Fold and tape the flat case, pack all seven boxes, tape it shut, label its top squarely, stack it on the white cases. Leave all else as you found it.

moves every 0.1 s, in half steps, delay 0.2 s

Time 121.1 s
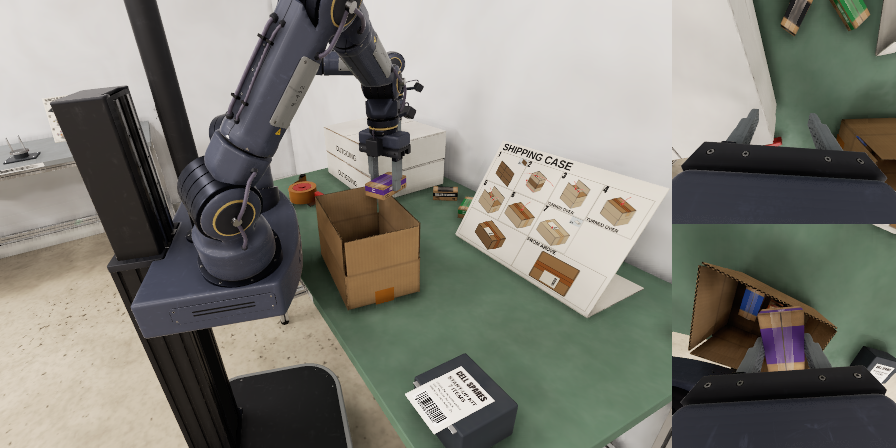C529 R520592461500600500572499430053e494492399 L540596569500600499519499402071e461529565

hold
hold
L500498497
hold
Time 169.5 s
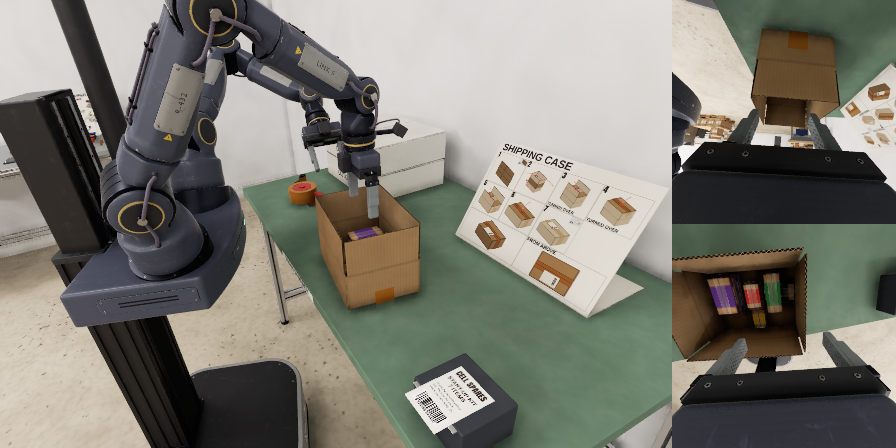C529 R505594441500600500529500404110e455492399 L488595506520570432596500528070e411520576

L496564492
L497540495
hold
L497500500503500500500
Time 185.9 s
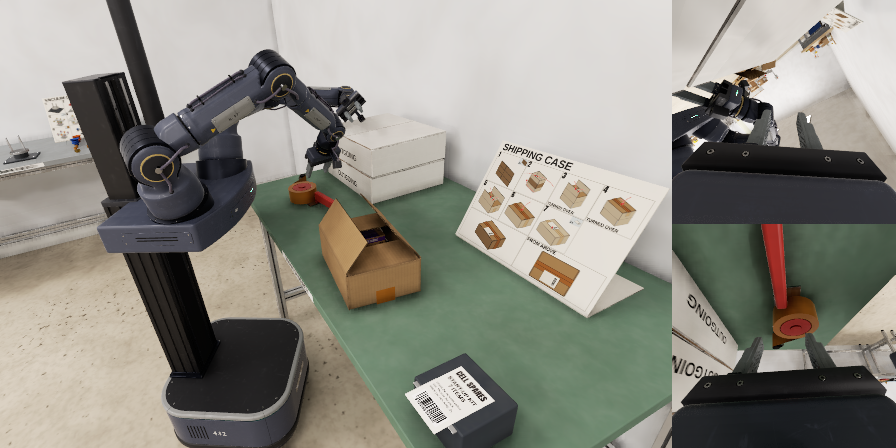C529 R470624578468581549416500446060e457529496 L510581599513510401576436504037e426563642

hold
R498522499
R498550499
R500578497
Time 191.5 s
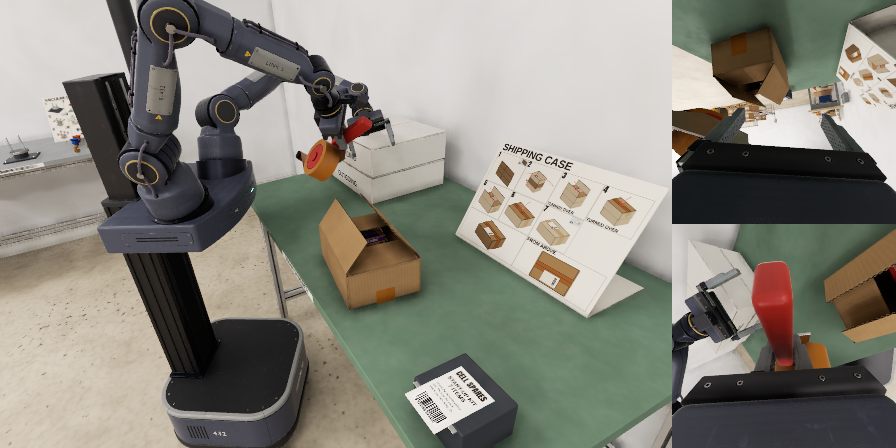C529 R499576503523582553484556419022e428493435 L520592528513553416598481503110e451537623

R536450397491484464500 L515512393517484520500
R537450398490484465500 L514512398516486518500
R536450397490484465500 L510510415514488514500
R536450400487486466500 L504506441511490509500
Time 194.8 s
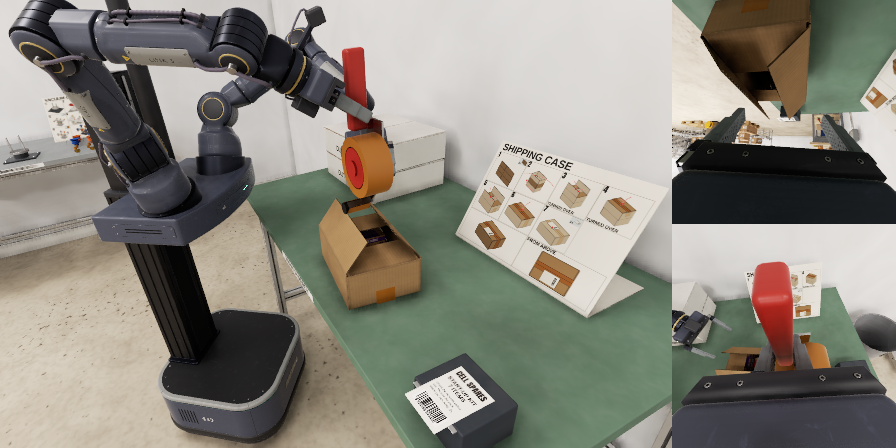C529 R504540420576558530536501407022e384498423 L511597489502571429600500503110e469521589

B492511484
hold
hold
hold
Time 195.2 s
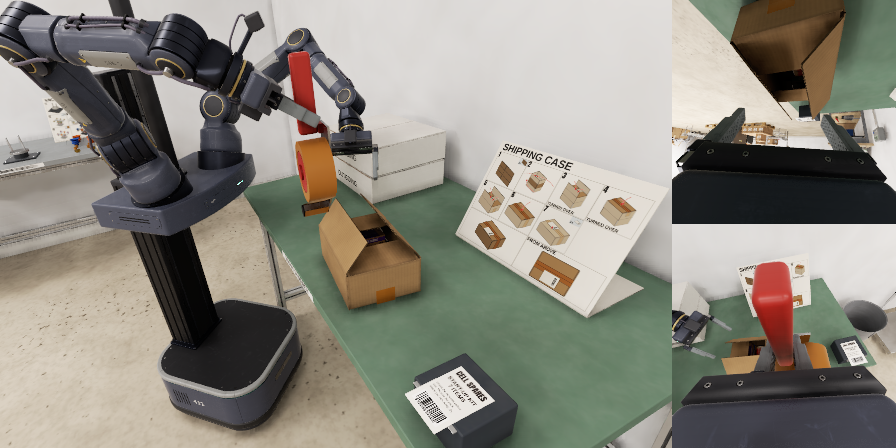C529 R487540420579558521526501403022e368498434 L501597488495571430600500492110e470522590

hold
hold
hold
hold
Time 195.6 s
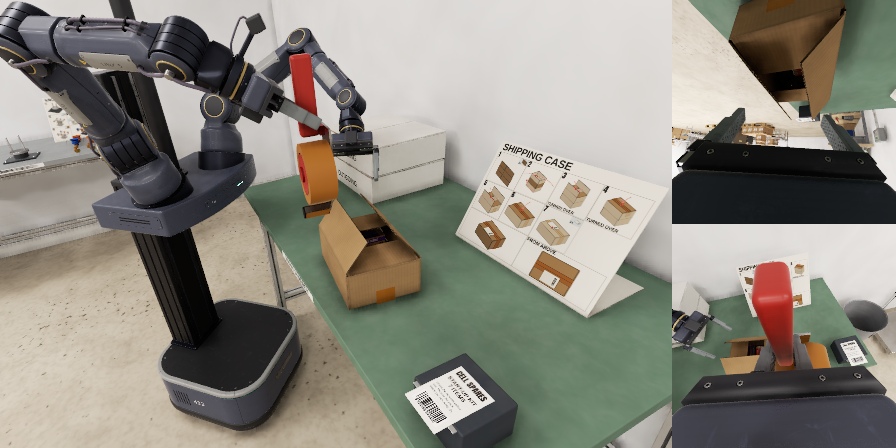C529 R487540419578558522526501403022e368498434 L502597487495571430600500492110e470521590

R509516495 L497518503
R524538486 L497540503
R545568477498500499500 L497562503
R555584471 L496572502
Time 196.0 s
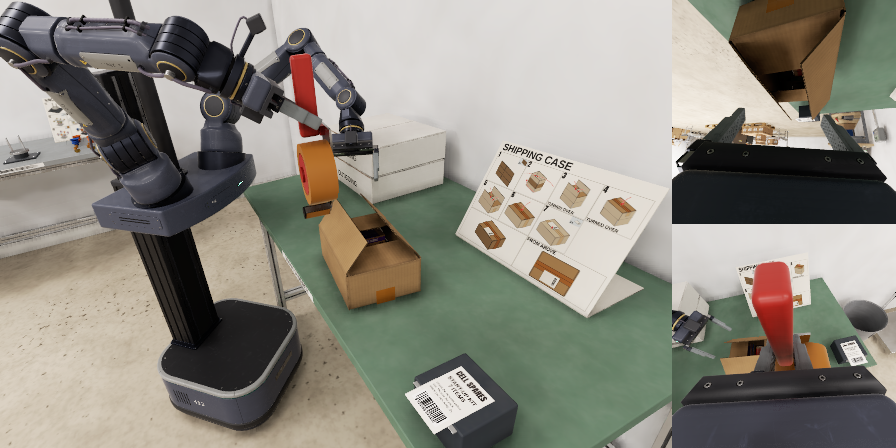C529 R488542418578558522526501403022e368499433 L501598487495571430600500492110e471522590

R558592470 L492572501
R558594470498500499500 L489566501
R558590480 L492556501
R560594490497500500500 L493558502
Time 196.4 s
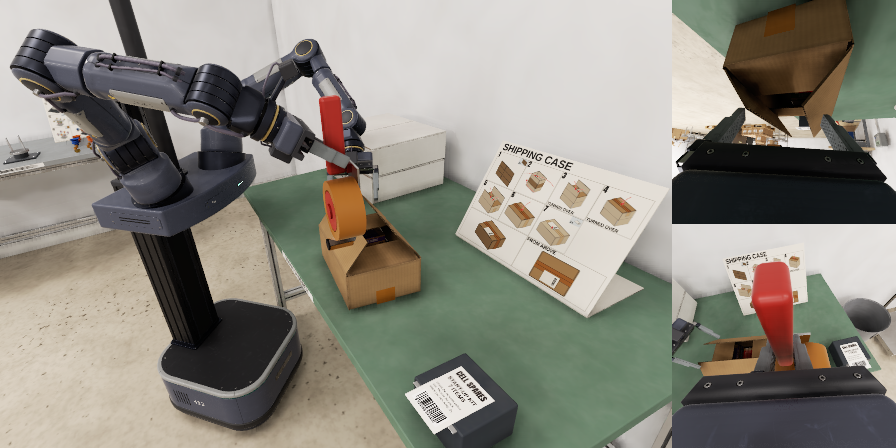C529 R499559412579558522526500404022e380511425 L501613487494571430600500492110e475531589

R560588506 L496550502
R559590520 L499542504
R557582532 L501534506
R549572541 L503528505
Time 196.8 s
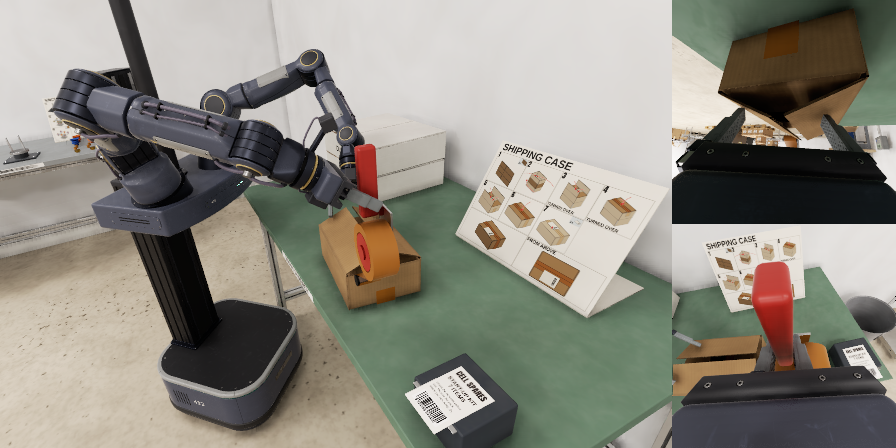C529 R512580409578558522527499404022e394526420 L499624486494570429600500492110e477538588

R530550545 L503522505
R510524545
R495502540
R491496536
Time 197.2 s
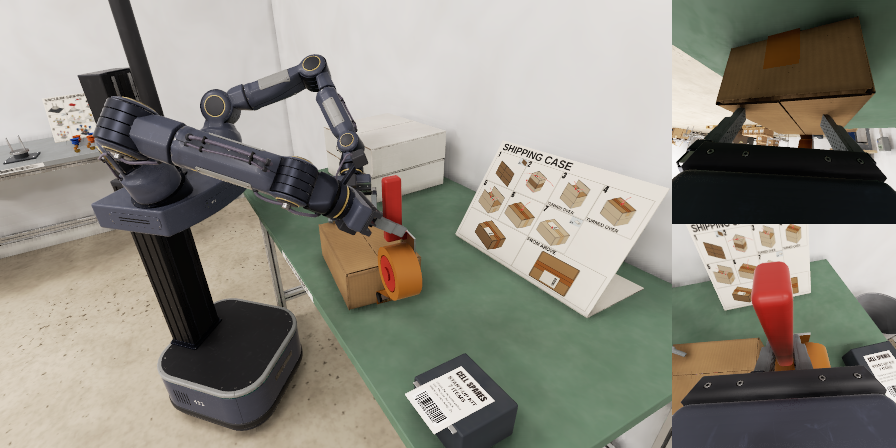C529 R523596417579558521527499404022e404536421 L500627486494570429600500492110e478541588

R490494528
R492496522
R494498516
hold
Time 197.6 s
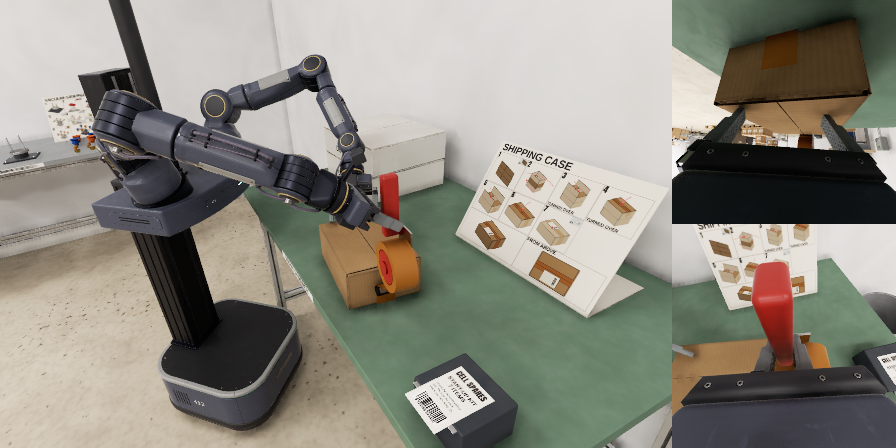C529 R522597424579558521526499404022e403533422 L500627487495570429600500492110e478541588

hold
hold
hold
Le500496484
Le498486475
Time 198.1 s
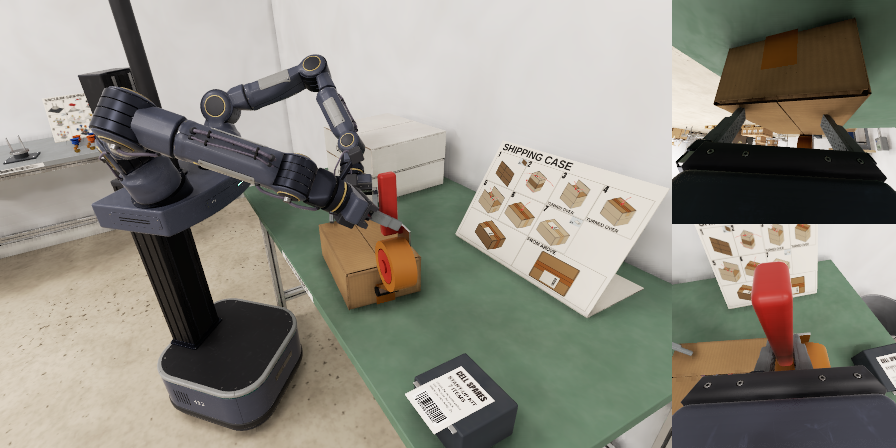C529 R521597425579558520526496404022e403532422 L500627486495570429600500492110e478541588

Le496480468
Le494480466
Le494482466
Le494482466
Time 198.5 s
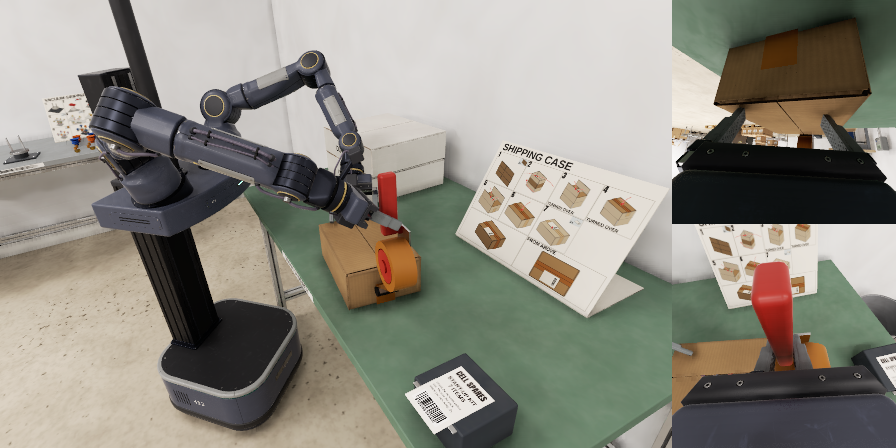C529 R521597425579558520526496404022e403532422 L500627486495570429600500492110e477538585

Le494482464
Le494486466
hold
hold
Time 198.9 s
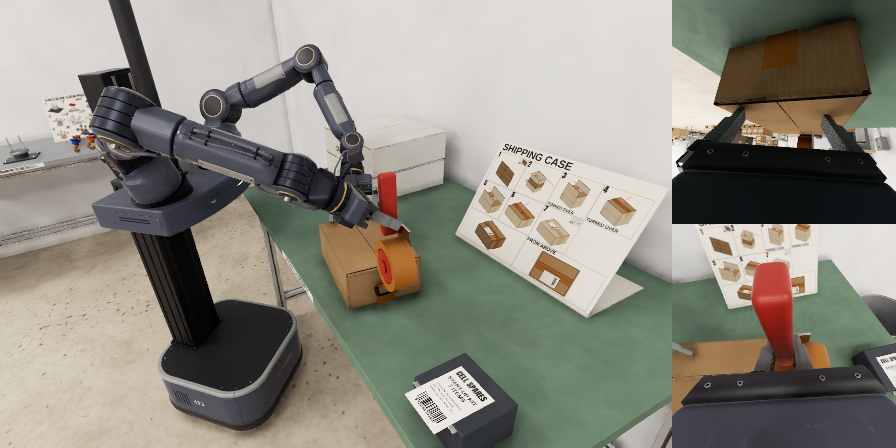C529 R521597425579558520526496404022e403532422 L500627486495570429600500492110e475532578

hold
R497496510
R497494513
R497482513
R497468510
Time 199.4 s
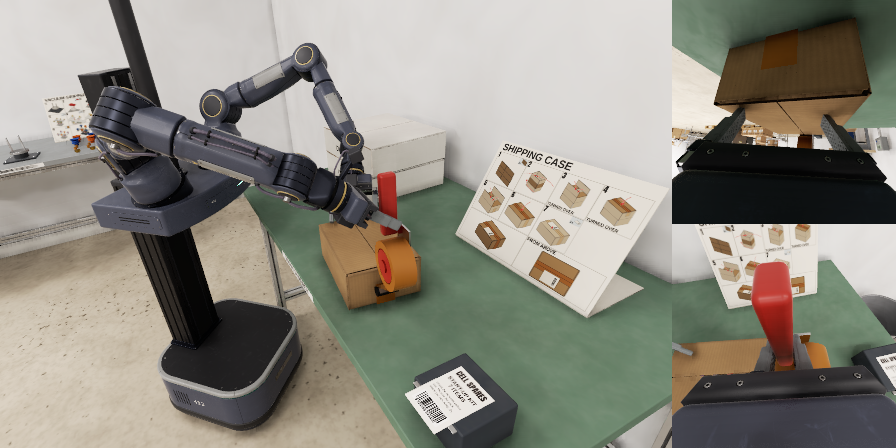C529 R521597425579558519526496404022e403532422 L500627486495570429600500492110e475532578

R498458509
R498454509
R498452509
R498454509
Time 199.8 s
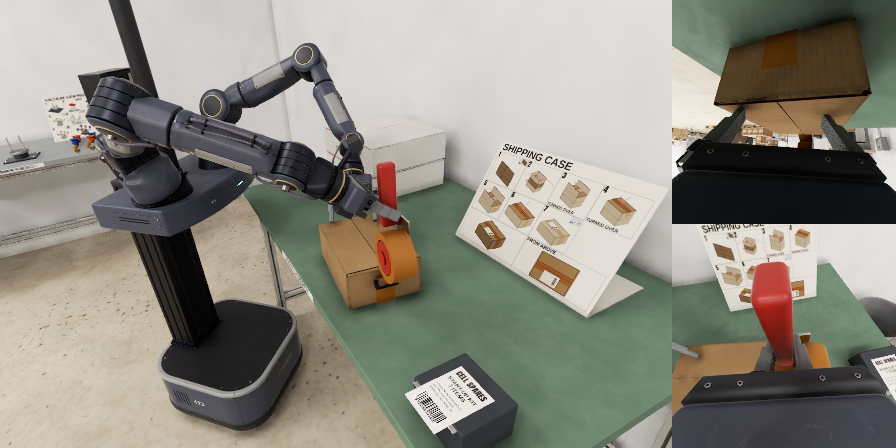C529 R521591425579558519526496404022e402529424 L500627486495570429600500492110e475532578

R498462512
R496468517
R491480526
R489492535
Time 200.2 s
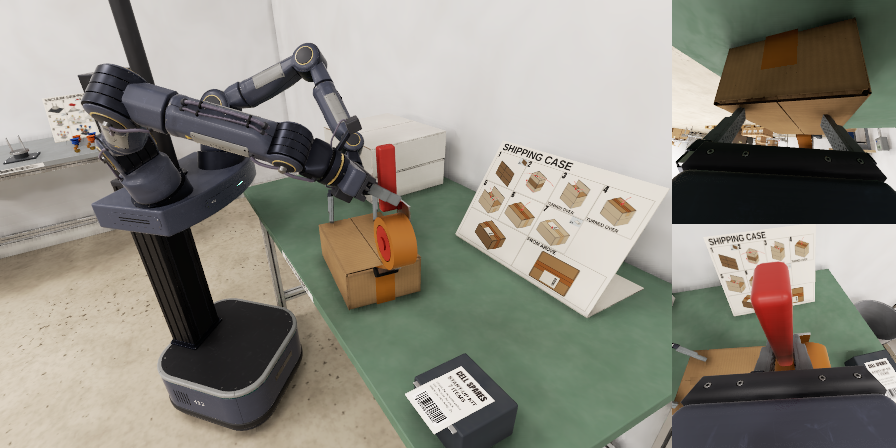C529 R521582426579558519526496404022e401524426 L500627486495570429600500492110e475532578

R484498557503498500500
R478502580500498500500
R476504586496500499500
R475504583491500498500
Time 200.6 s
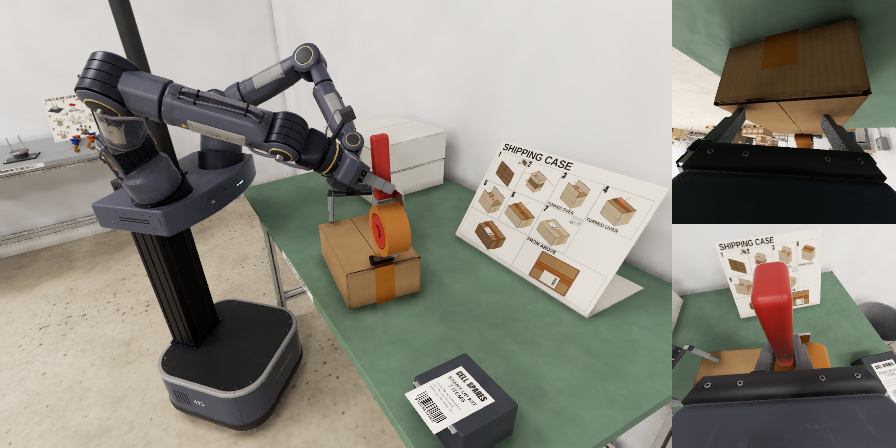C529 R519580435579557520527497404022e399519427 L500627486495570429600500492110e475532578

R474504585488498498500
R474504582486498499500
R476504579487500497500
R480504569488500498500 L498510506
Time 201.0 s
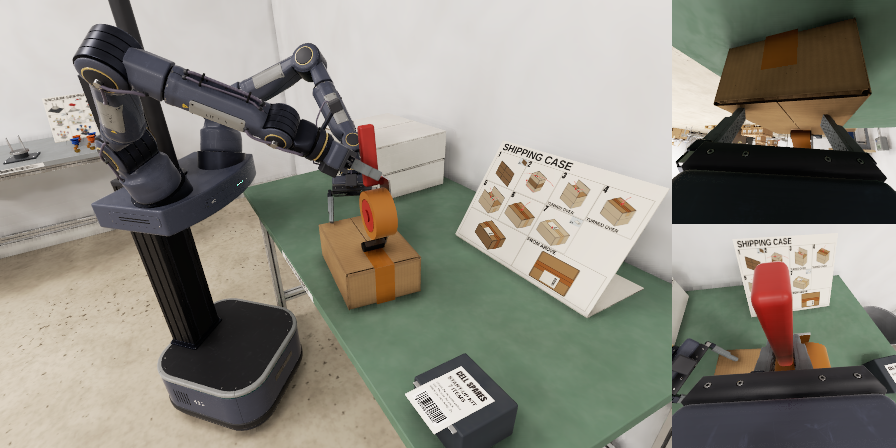C529 R514580452581557516527489404022e398509435 L500627486495570429600500492110e475532578

R485504540 L496500505
L499490504
L509478508499498502500
R497504500500500500500 L527470512493496499500
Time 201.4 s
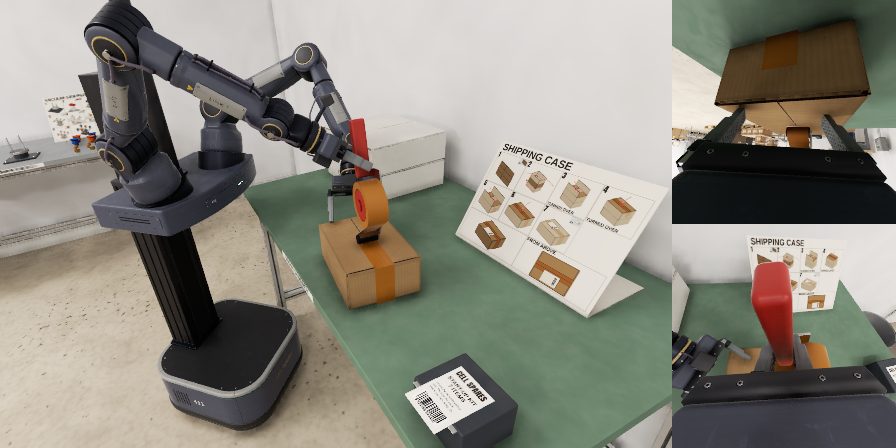C529 R511579463582557512526482405022e400500446 L500627487495570429600500492110e475532578

L556478523487492500500
L580490532482490500500
L593498535479488501500
L593502535477486499500
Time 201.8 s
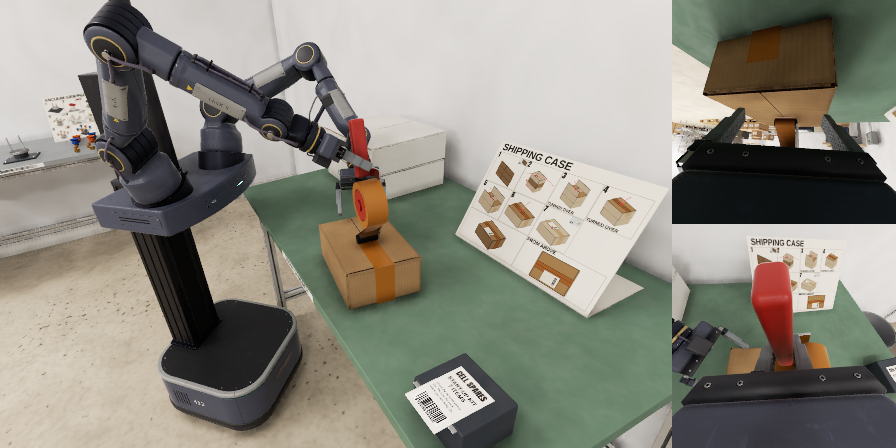C529 R511579463582556512526482405022e400500446 L509623490498566425600500497110e475532582

L571512527477488499500
L547524518478488498500
R497504500 L525530510484490497500
L507530504491492498500
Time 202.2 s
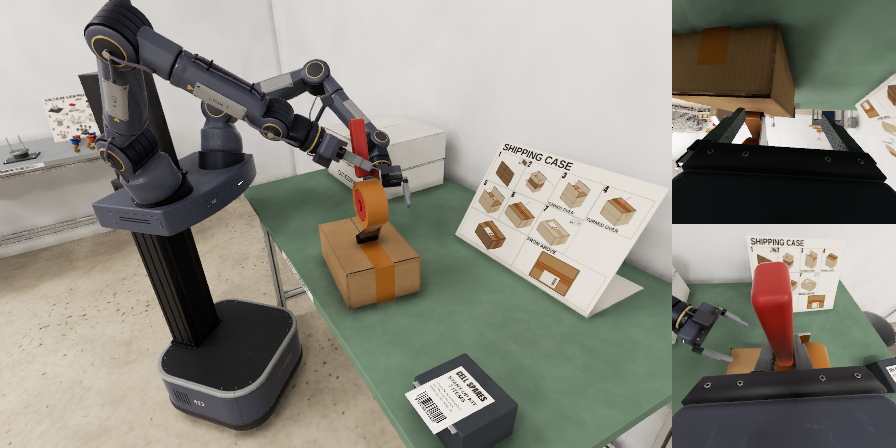C529 R511579463582557512526482405022e400500446 L526625497504553415600500505110e479545591

L499524502496496499500
hold
hold
L497520503
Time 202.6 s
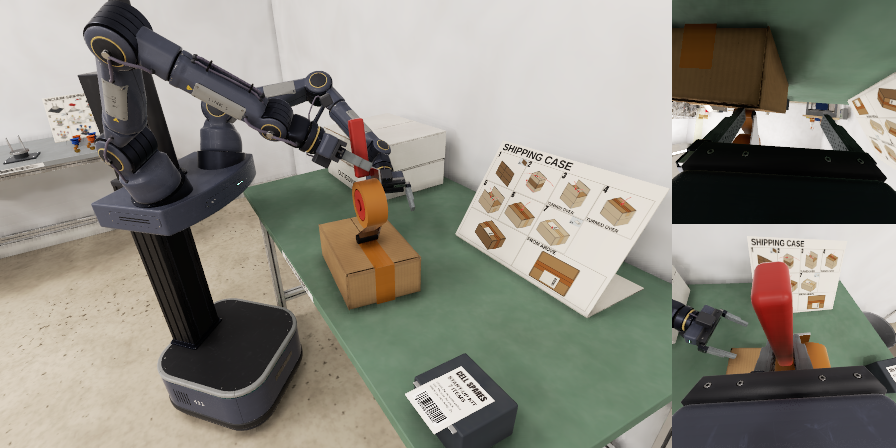C529 R511579463582556512526482405022e400500446 L528627497508545411599503510110e480555595

R497504503
R491504524494500501500
R486506548488500498500
R481506567484500497500
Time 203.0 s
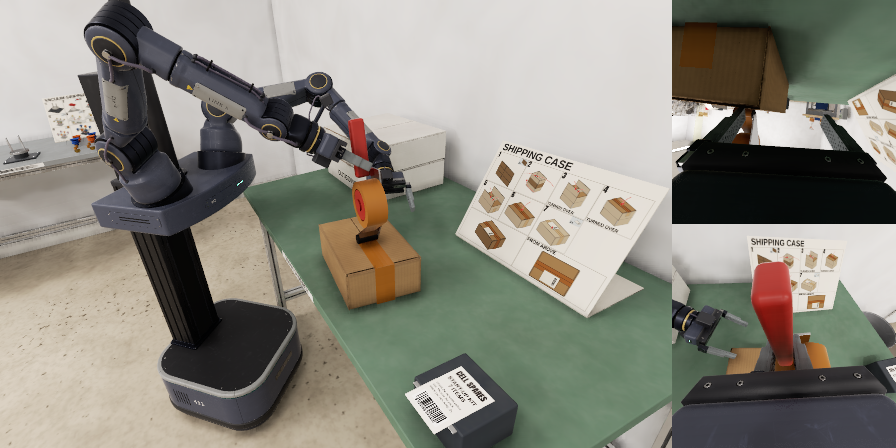C529 R511579464582556511526481405022e400500446 L528628497508544411599504510110e480556595

R477508575481500495500
R474512585477500494500
R475514591472500493500
R470518602471500491500
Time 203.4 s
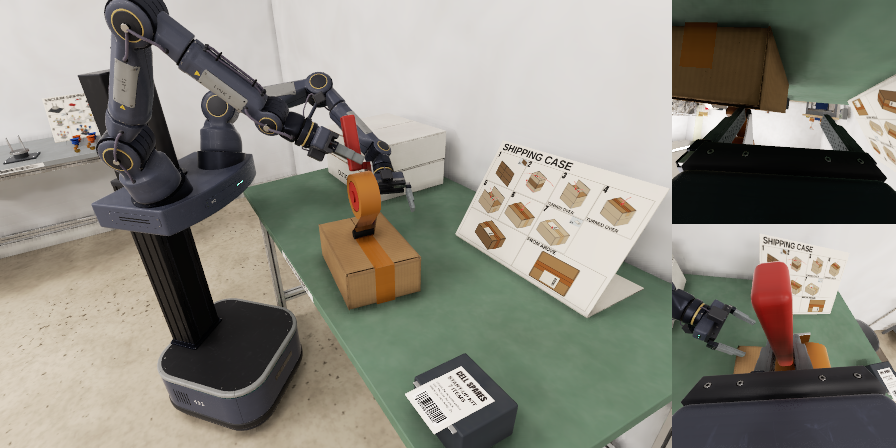C529 R507580478584554503525467409022e403493463 L528628497508544411599504510110e480556595

R469520607471500491500e512504637
R468524608471498491500e505516642
R469526604471498491500e498526641
R470528602472498493500e489536636
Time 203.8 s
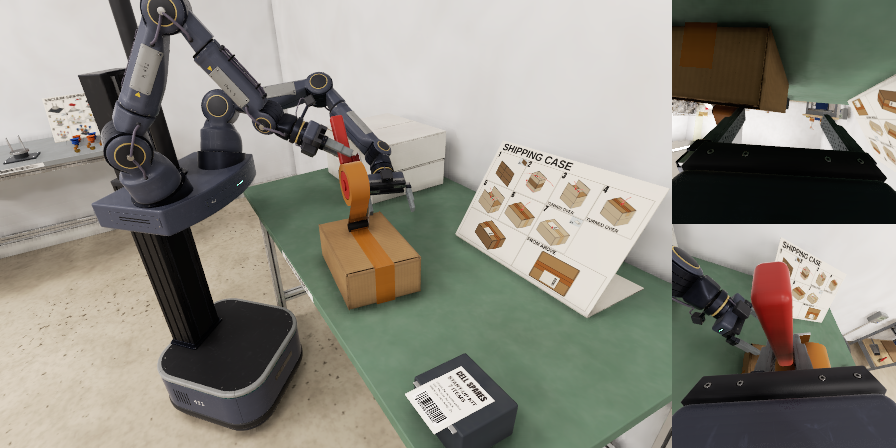C529 R501584499587548490522444420022e406490494 L528628497507544410599504510110e480556595

R472526594475500492500e483540621
R476522579481500495500e479538597
R479518566485498496500
R481514554490498497500
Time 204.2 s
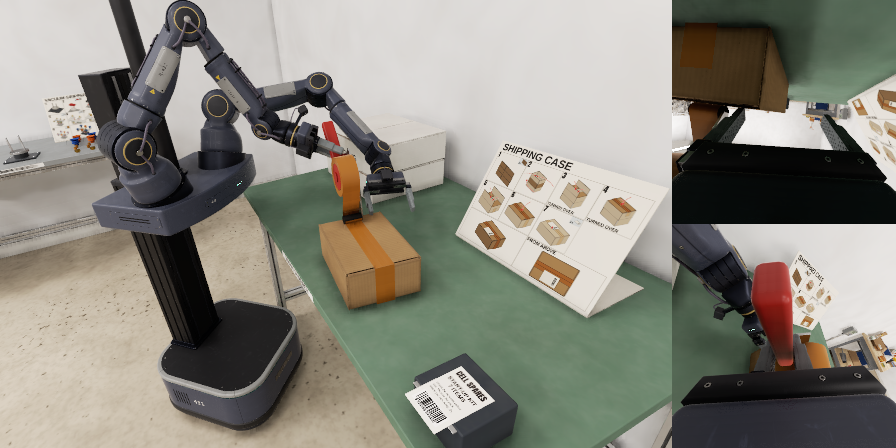C529 R495589519590539480518426435022e404497524 L528628497507544410599504510110e480556595

R486510543494500498500
R490510531498500499500
R495510522
R495512512
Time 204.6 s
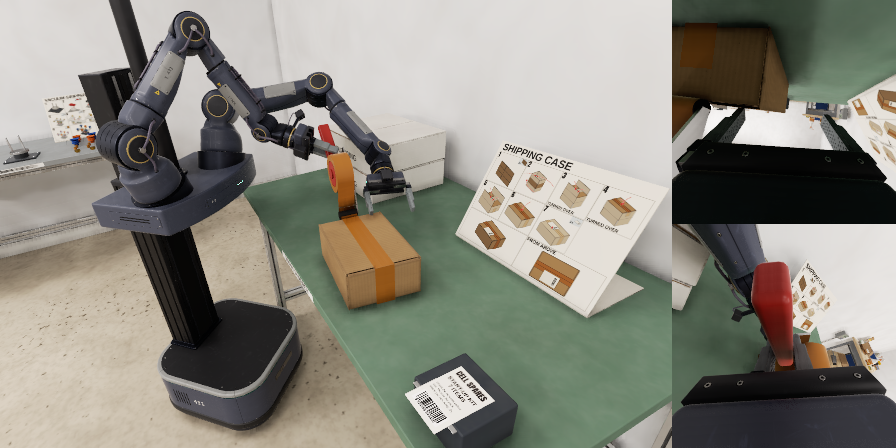C529 R492593530591536478516422440022e400503537 L528628497507544410599504510110e480556595

R496516502496498499500
R500516490
R502514481
R503518484497502497500
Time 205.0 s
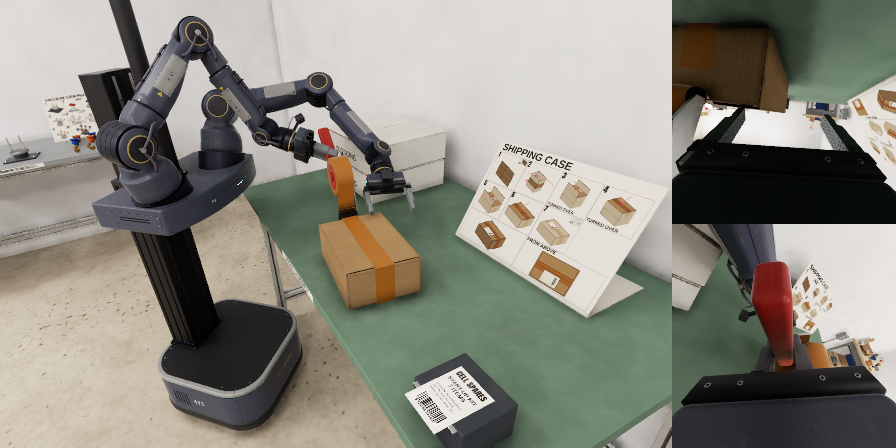C529 R491596532591536478517421441022e401506540 L528628497507544411599504510110e480556595

R500524487
R500528490
R500526490
R500524490
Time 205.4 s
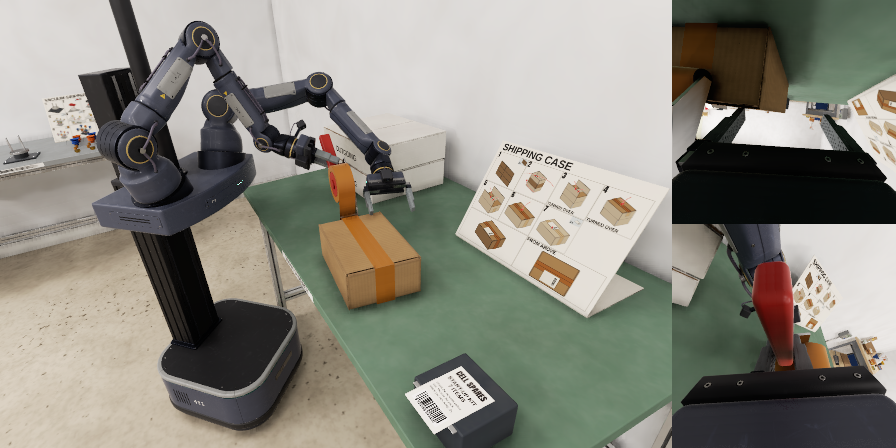C529 R492601531591536479517422439022e404509540 L528628497508544411599504510110e480556595

R500520487496500499500
R503500477506500502500
R508480465516500506500
R510468459523500506500
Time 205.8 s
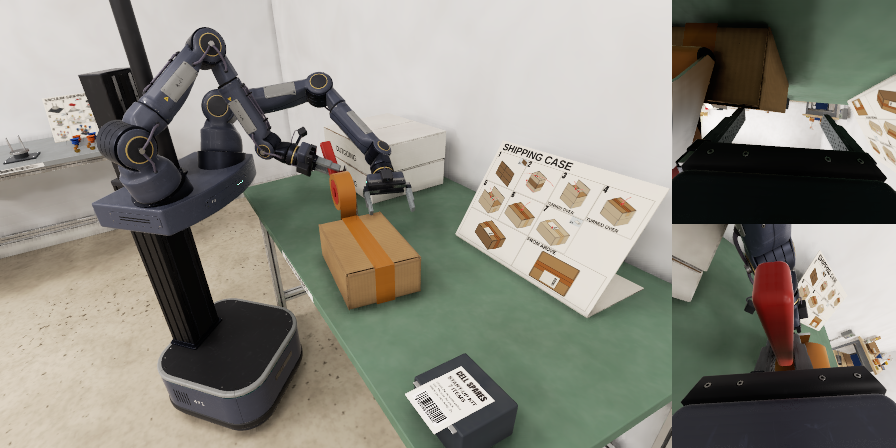C529 R492606529590538480518425436022e408512539 L528628497507544410599504510110e480556595

R508470460523502506500
R504478473515502504500
R501488483504500501500
R499494492
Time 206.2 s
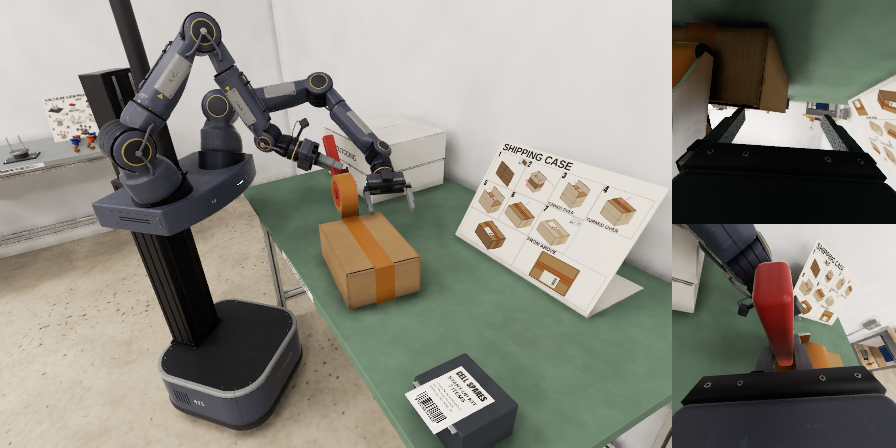C529 R494601523588546488521438424022e411504527 L528628497507544411599504510110e480556595

hold
hold
R496490507497500497500 L497506500
R492480516498500499500 L499492502
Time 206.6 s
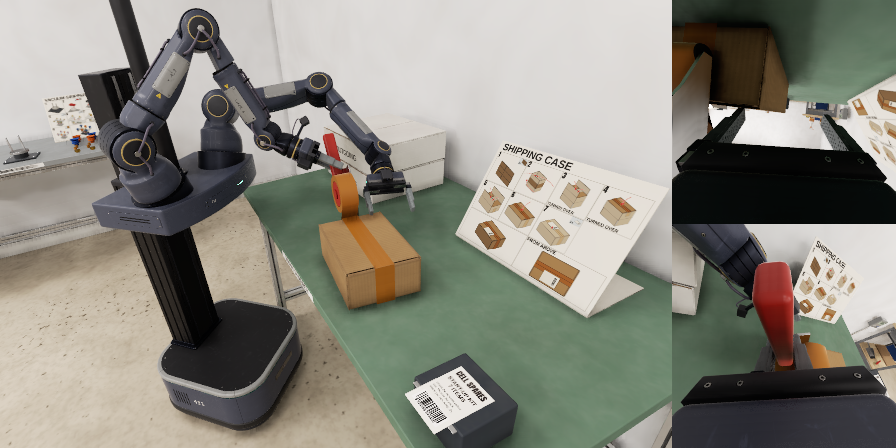C529 R494601522588547489522440423022e411502523 L528628497507544410599504510110e480556595

R483456520503500500500 L503468503
R478430511507500501500 L511446506
R474412494509500502500 L521442512
R476406482509500502500 L534450518
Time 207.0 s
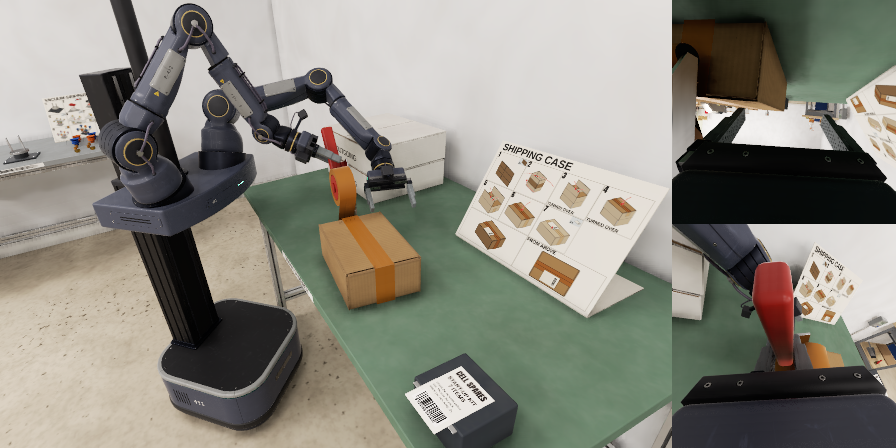C529 R493595525588547489522442422022e407499524 L530623498509546412599501510110e479552595

R483420480507500501500 L533462517
R486440486506500499500 L523472516503502497500
R492466491503500500500 L501476530509506489500
L480474546515512481500
